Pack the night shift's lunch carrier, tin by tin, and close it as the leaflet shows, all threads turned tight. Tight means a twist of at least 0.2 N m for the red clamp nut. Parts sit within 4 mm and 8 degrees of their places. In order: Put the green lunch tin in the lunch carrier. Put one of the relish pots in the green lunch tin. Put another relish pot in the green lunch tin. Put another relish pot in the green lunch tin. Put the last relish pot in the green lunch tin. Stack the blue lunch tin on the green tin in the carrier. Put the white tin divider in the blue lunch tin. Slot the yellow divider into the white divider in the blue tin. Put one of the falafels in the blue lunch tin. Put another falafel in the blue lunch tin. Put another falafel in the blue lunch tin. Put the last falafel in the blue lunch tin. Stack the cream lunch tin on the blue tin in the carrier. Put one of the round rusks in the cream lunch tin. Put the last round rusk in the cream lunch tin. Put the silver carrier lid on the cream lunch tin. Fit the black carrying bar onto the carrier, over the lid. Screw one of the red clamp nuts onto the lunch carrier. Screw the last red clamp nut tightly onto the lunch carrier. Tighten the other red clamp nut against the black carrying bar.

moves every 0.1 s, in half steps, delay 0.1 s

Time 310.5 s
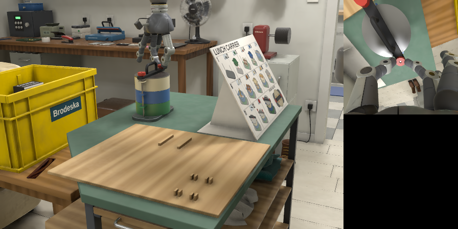C518 R489558599500600500462500593020t500476675i530604671m500520677r470608671e563467537

R502500501502536501500i500493504
hold
R503500499500500500500i500495503
hold
R500500500500476500500t500503499i500499500m500495498
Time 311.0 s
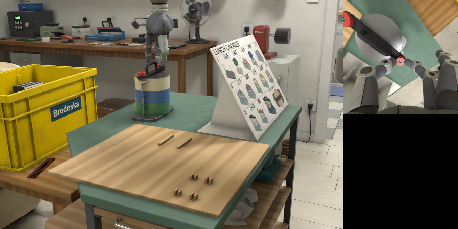C518 R489558599500600500478500598020t500476675i530595676m500520677r470608670e563466537

R500498500500434500500t500499500i500502499m500499500
R501496498500406500500t500498500m500502500
R501498498500398500500t500497500m500503500
R498498499500398500500t500497500
R498500499500400500500
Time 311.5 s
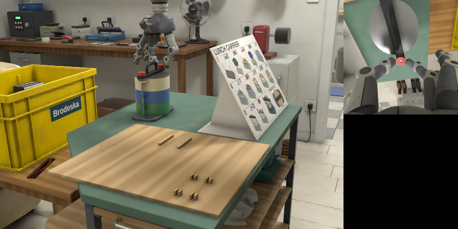C518 R489558598500600500414500550026t500474675i530597675m500523678r470608670e565467539

R500500500500402500500t500499500i500504498m500502500r500502499
R503500499500404500500t500503501i500528482m500497501r500517487
R501500498500404500500
R498500499501412498500t500504500e507512511
R500502500501448498500t500501500m500499500
